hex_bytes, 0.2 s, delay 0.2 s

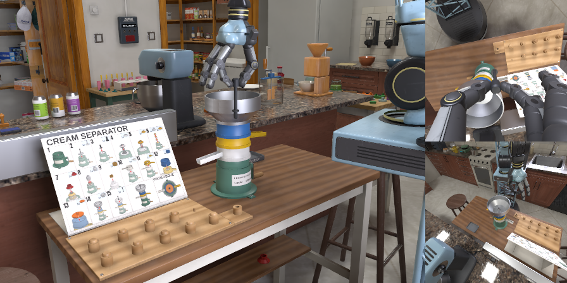R 65 164 1225, -5 100 -2, -91 -6 -40, 16, tips 0 -22 176, 30 96 176, 0 17 178, -30 95 177. Base. Camera 573, -1 28 96, 100 3 0

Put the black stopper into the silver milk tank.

66175872F800800800FD7800800800800800800800800800800800800800800800
